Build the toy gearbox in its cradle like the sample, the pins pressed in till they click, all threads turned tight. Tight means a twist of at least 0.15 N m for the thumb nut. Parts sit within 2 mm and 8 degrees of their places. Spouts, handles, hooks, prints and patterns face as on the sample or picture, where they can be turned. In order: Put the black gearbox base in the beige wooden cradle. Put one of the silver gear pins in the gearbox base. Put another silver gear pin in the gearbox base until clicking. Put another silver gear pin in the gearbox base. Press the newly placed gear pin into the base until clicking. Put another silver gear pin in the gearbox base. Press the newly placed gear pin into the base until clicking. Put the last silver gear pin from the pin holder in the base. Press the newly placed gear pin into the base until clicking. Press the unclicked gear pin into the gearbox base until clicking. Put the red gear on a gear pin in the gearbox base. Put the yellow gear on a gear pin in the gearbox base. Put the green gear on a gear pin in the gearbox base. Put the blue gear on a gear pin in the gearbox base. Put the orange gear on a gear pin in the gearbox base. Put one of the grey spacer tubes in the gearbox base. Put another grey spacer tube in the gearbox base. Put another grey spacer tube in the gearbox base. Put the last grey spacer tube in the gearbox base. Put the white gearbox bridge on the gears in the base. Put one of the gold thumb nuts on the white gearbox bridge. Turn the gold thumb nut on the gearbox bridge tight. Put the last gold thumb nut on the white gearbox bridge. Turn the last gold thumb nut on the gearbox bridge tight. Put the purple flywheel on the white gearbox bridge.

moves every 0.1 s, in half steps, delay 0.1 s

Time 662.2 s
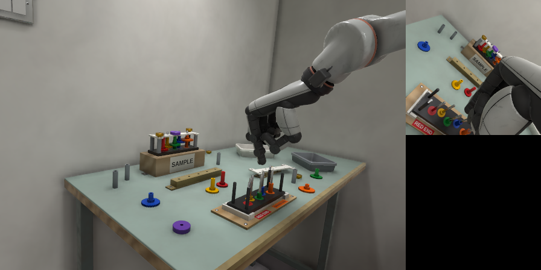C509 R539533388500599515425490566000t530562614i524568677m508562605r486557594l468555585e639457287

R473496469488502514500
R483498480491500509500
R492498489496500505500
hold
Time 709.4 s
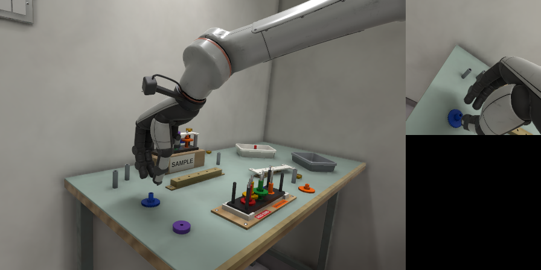C509 R476547383496600505433493574019t521546677i533587678m509587678r486557594l470555584e597460316

R501542498
R501538498
R501528498
R503514499
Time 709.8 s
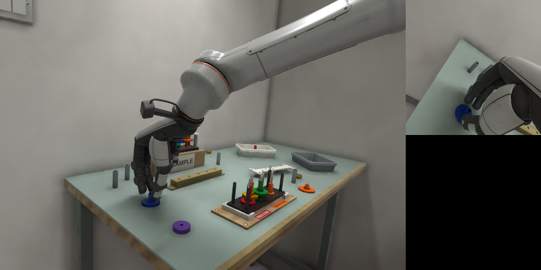C509 R476556382496600505433493574019t521546677i533587678m509587678r486557594l470555584e595461317

hold
hold
hold
Rt500504500i501497500m500497500
Rt500506500i501495500m500495500
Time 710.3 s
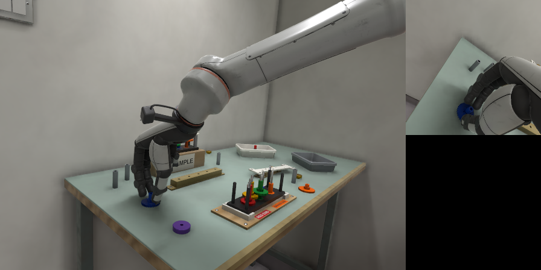C509 R476557382496600505433493574019t521546677i533587678m509587678r486557594l470555584e594461317

Rt500506500i500495500m500495500
Rt500505500i500494500m500495500
Rt500505500i500495500m500495500
Rt500505500i500494500m500495500
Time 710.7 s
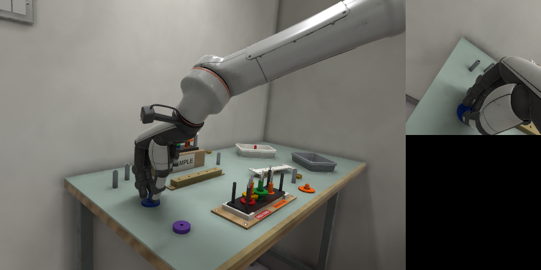C509 R476557382496600505433493574006t521553677i534580678m509580678r486557594l470555584e594461317

Rt500501500i500494500m500499500
Rt500503499i499499499m500498499
R503496499t500505498i499500499r500501497l501501497
R503482499t500507498i499500499m500496499r500500496l501501496
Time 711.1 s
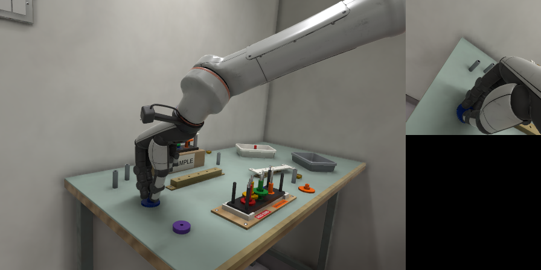C509 R476557382496600505433493574002t521554677i534576678m509579678r486557594l470555584e594461317

R506466501i500498500r500500496
R521458503t500505499r500501496l500501497
R539460506
R566462510
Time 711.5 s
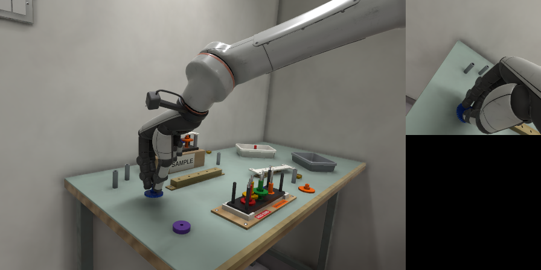C509 R479550383495600505433493574001t522556677i534577679m509578679r486558588l470557580e597460316

R586466515
R596468518
R599468517
R597470516
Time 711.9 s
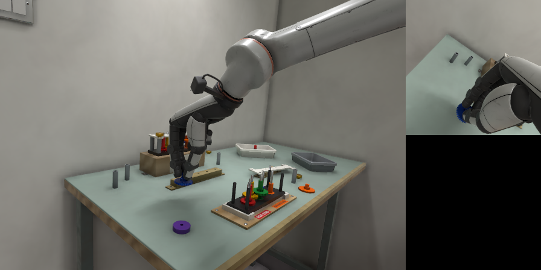C509 R497543387495600506433492574001t522556677i534577679m509578679r486558587l469557579e611456311

R600470518
R598468519
R598468519
R598468519
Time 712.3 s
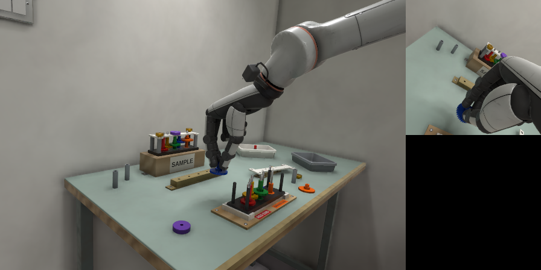C509 R518536391495600506433492574001t522556677i534577679m509578679r486558587l469557579e625455303

R596470518498500499500
R586472515
R573480514
R553496510
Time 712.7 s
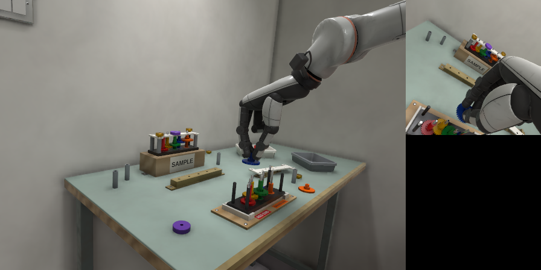C509 R537530395494600505433492574000t522556677i534577679m509578679r486558587l469557579e633455293

R539514508
R521524503
R510524503t499505498i499497499r500500499l501500499
R502514501
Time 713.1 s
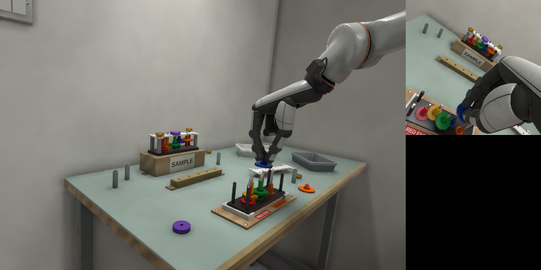C509 R544534396495600505433493574000t522556677i534577679m509578679r486558587l469557579e634456289

R502504501
hold
hold
R501500498
R501502498
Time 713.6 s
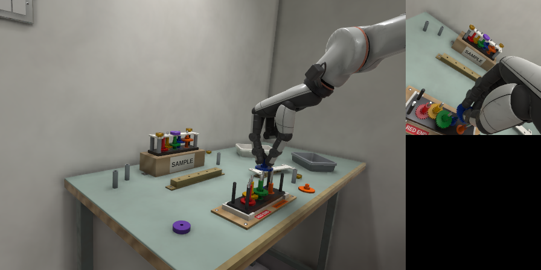C509 R544535396495600505433493574000t522556677i534577678m509578679r486558587l470557578e634456290

R502506501
R504508502
R502508501
R502506501
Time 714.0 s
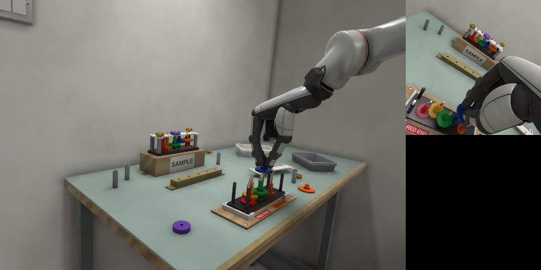C509 R544536396495600505433493574000t522556677i534577678m509578679r486558587l470557578e634456290

R502506501
R502508501
R501510498
R501510498
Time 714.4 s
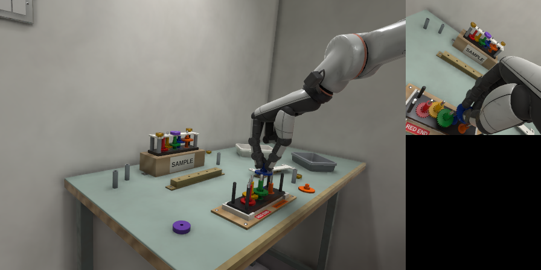C509 R544538397495600505433493574000t522556677i534577678m509578679r486558587l470557578e634456290

R501508498
R502508501t499505499i500498499m499496498
R502510501
R503510499
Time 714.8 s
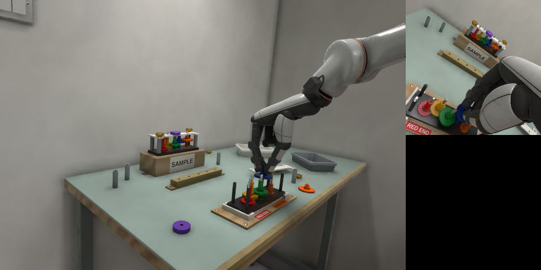C509 R544540397495600505433493574000t522555677i534576678m509577678r486558587l470557578e633456291

R501510498
R501510498
R503510499
R502508501
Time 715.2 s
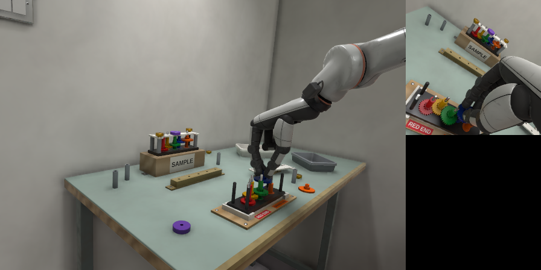C509 R544543396495600505433493574000t522556677i534576678m508577678r486558587l470557578e633456291

R502508501
R501510498
R501510498
R501510498
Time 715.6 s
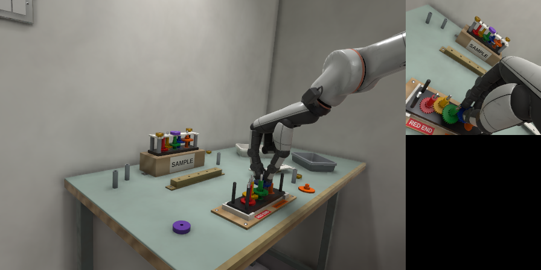C509 R544545396495600505433493574000t522556677i534576678m508577678r486558587l470557578e633456292

R503508499
hold
R502500501
hold
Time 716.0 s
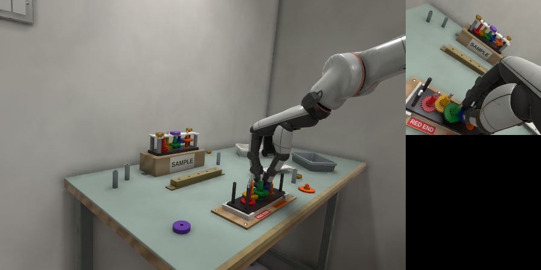C509 R544547396495600505433493574000t522556677i534576678m508577678r486558587l470557578e633455292

hold
Rt499503499i500499500m500498499
Rt500501500i500499500m500499500
Rt500499500i500501500m500501500
Rt500499500m500501500
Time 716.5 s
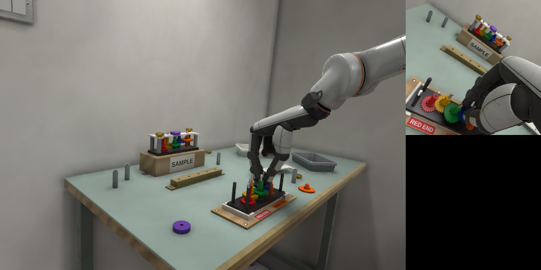C509 R544547396495600505433493574000t522555677i534576678m508577678r486558587l470557578e633455292

Rt500498500i500503500m500502500
Rt500497500i500503500m500503500
Rt500494500i500506500m500506500r500500501l500500501
Rt500493500i500507500m500507500r500500503l500499502
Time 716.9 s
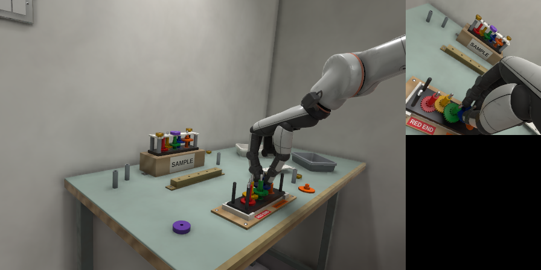C509 R544547396495600505433493574005t522553677i534579678m508580678r486558587l470557578e632455292

Rm500505500
Rt500498499r500500503l500500502
Rr500500503l500500502
Ri499500500l500500502
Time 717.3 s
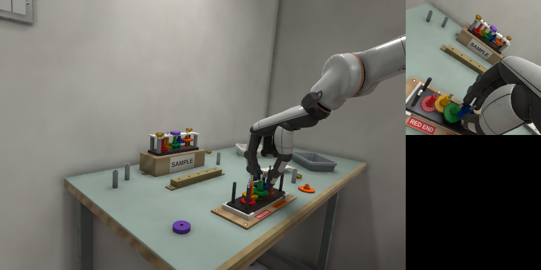C509 R544547396495600505433493574018t522546677i534585678m508586678r486558589l470556580e632455292

R501496498r500500503l500500502
R501482498r500499502l501500502
R502464501
R504446502l501499501
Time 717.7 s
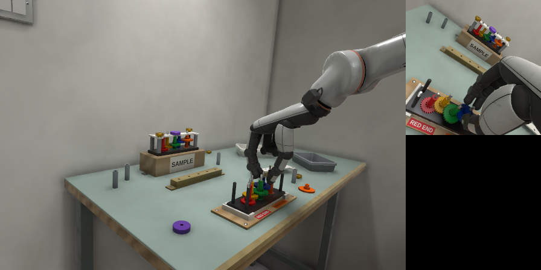C509 R544544396495600505433493574018t522547676i533586678m508586678r486557593l470556583e633456291

R505438503l500499501
R514448507500496500500
R528462516500492500500
R550488529498488499500
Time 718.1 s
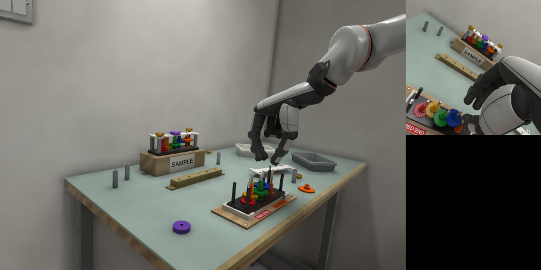C509 R546533397495600505432493573018t522547676i533586678m508587678r486557594l470555584e634456289

R568510538497486496500
R580526546497484496500
R584528548497482496500
R587530549497480496500
